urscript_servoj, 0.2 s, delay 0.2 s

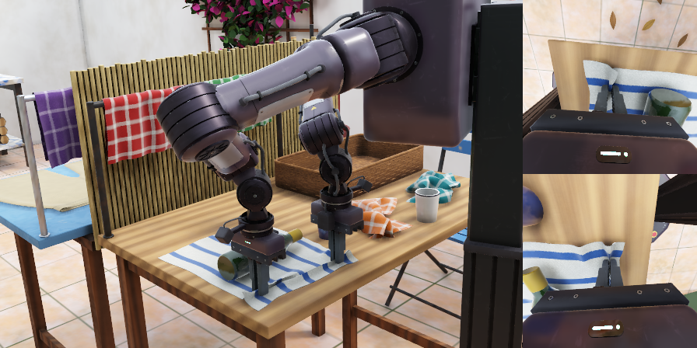R joints 77 -1 -120 111 -67 -23 129, 219 23 17, 0 0 -100, -95 31 0, 2. L joints 69 57 -108 120 -63 -28 40, 307 211 14, 0 0 -100, 95 -31 0, 8. Torso joints 784. Camera -248 1131 583, 48 -83 -29, -87 -49 -5
servoj([1.3443, -0.0163, -2.0927, 1.9449, -1.1619, -0.4002, 2.2532]) # right
rq_move(250) # right
servoj([1.1965, 0.9959, -1.8804, 2.0958, -1.1034, -0.4806, 0.7002]) # left
rq_move(237) # left
set_torso([0.784])

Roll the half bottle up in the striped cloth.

servoj([1.4000, 0.0091, -2.0255, 2.0095, -1.2239, -0.3510, 2.2939]) # right
rq_move(249) # right
servoj([1.2357, 1.0002, -1.8484, 2.1335, -1.1742, -0.4481, 0.7518]) # left
rq_move(240) # left
